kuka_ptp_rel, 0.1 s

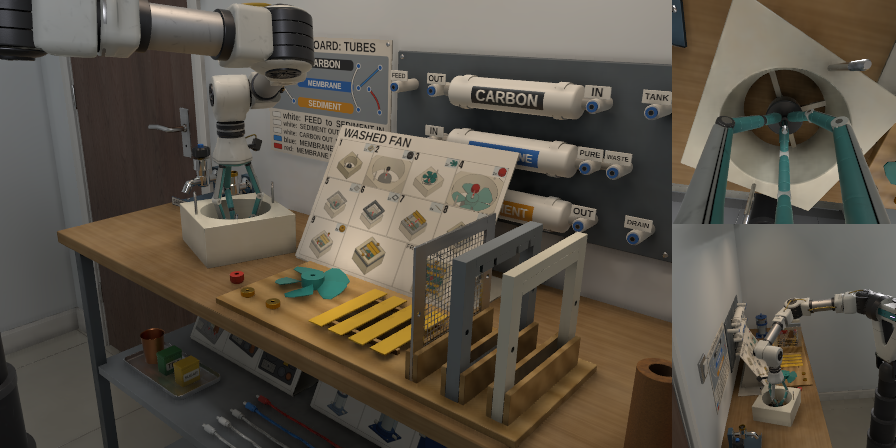R joints 83 41 -104 83 -94 71 -8, 553 -185 46, 0 0 -100, -63 -77 0, 12, tips 0 -11 199, 11 6 199, -12 7 199. Torso joints 478. Base. Camera -600 -951 513, 86 39 -32, 41 -91 -1

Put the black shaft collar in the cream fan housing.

PTP_REL {A1 -0.04, A2 -0.08, A3 0.00, A4 -0.12, A5 0.00, A6 -0.03, A7 -0.04}
GRIP(0.1)
